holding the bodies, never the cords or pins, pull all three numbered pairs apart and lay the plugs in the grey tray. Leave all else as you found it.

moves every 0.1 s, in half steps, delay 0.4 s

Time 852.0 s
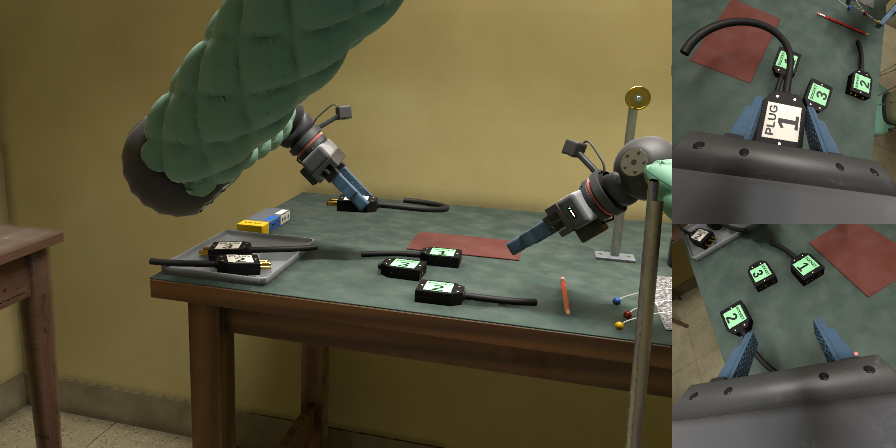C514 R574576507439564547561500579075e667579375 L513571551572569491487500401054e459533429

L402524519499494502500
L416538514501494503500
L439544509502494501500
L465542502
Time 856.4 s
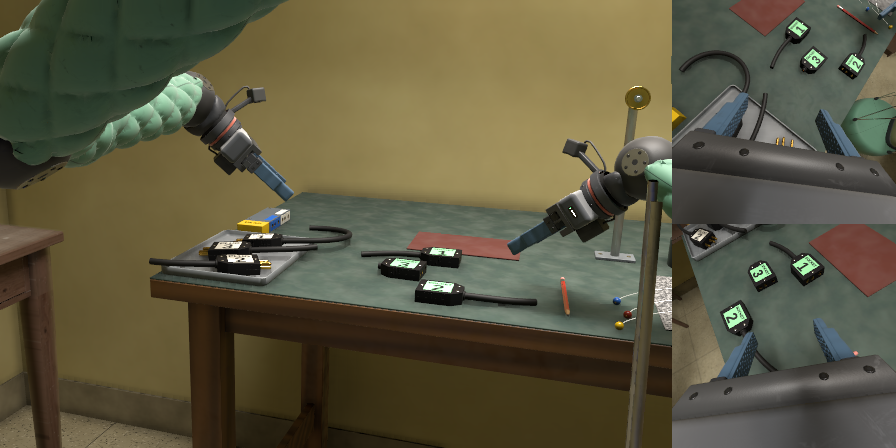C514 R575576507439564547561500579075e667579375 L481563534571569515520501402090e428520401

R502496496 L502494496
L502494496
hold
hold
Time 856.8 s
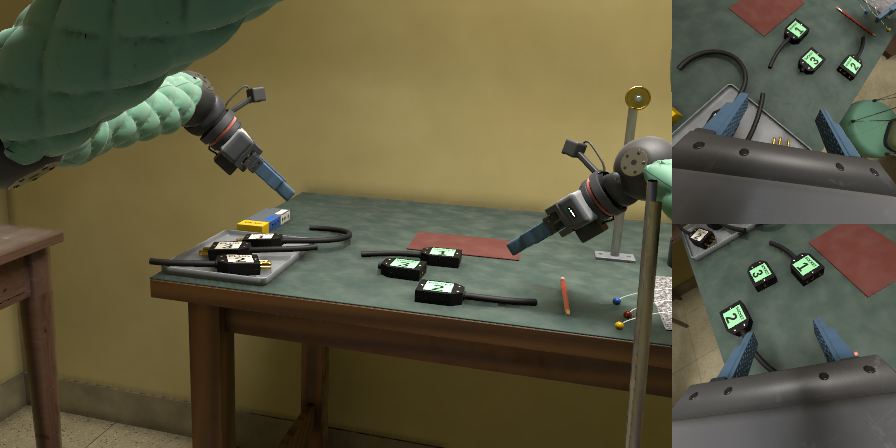C514 R574576507439564547561500579075e667579375 L481563534571569516521500402090e426520399

hold
hold
hold
hold
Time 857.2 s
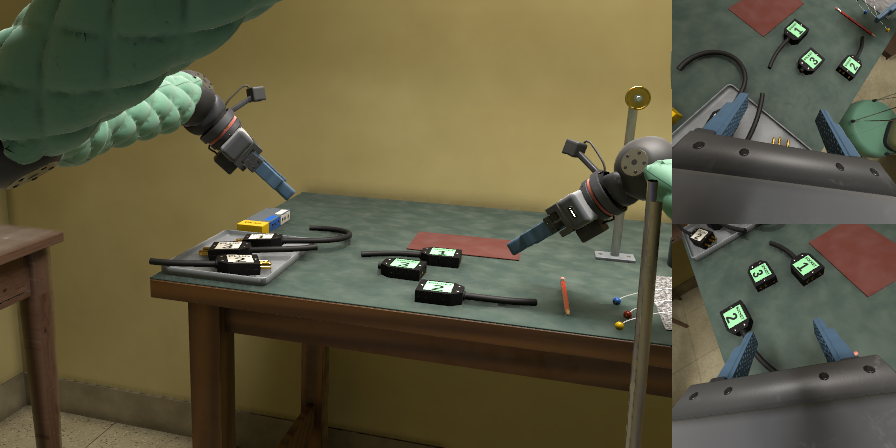C514 R574576507439564547561500579075e667579375 L481562534571569515521500402090e426520399

hold
hold
hold
hold
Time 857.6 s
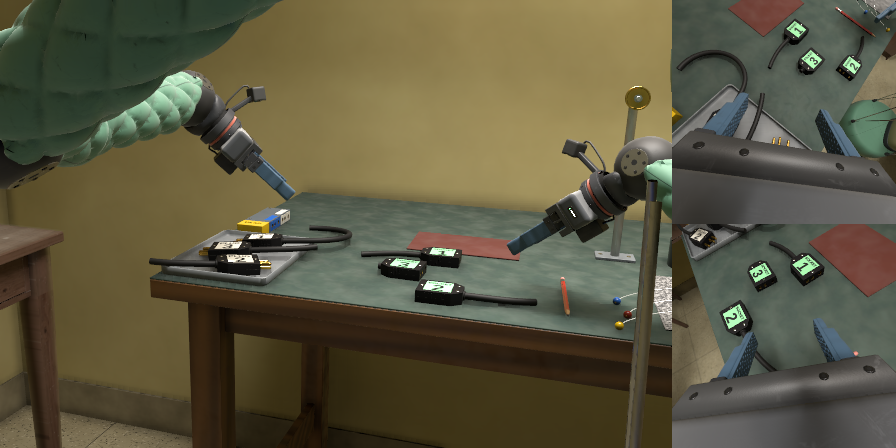C514 R574576507439564547561500579075e667579375 L481562534571569515521500402090e426520399

hold
hold
hold
hold
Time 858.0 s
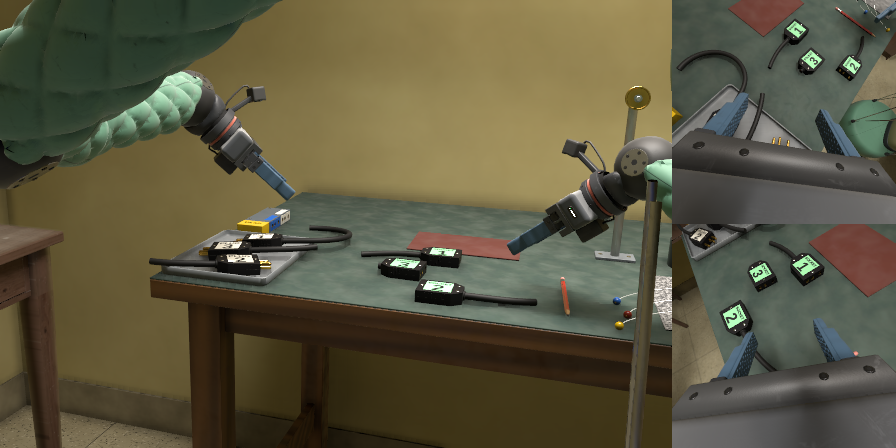C514 R574576507439564547561500579075e667579375 L481562534571569515521500402090e426520399

done
